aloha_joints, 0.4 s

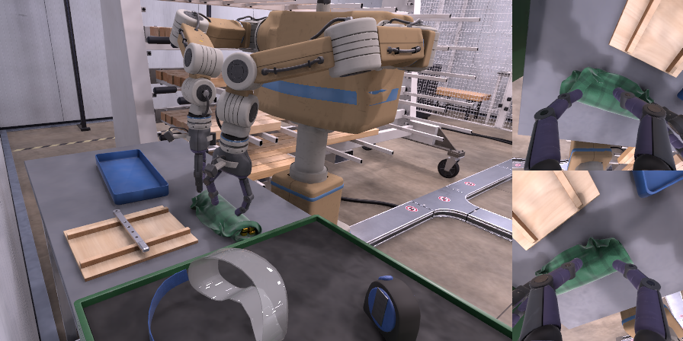R joints 95 -6 -112 71 -68 11 -60, 409 -46 79, 1 3 -100, -66 -75 -2, 46, tips 0 -31 146, 0 31 147. L joints 92 8 -108 72 -66 12 -96, 439 97 79, -3 -15 -99, 32 -94 14, 46, tips 0 32 146, 0 -31 147. Torso joints 580. Base. Camera 904 653 459, -66 -66 -37, -72 69 5
[1.613, 0.140, -1.887, 1.252, -1.151, 0.213, -1.675, 0.37, 0.000, 0.032, 0.146, 0.000, -0.031, 0.147, 1.659, -0.100, -1.956, 1.240, -1.193, 0.196, -1.050, 0.36, 0.000, -0.031, 0.146, 0.000, 0.031, 0.147, 0.580, 0.000, 0.000, 0.000]

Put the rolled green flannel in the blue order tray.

[1.517, 0.292, -1.728, 1.368, -1.161, 0.162, -1.263, 0.43, 0.000, 0.036, 0.146, 0.000, -0.035, 0.147, 1.625, -0.078, -1.884, 1.312, -1.224, 0.116, -0.546, 0.44, 0.000, -0.037, 0.146, 0.000, 0.036, 0.147, 0.581, 0.000, 0.000, 0.000]
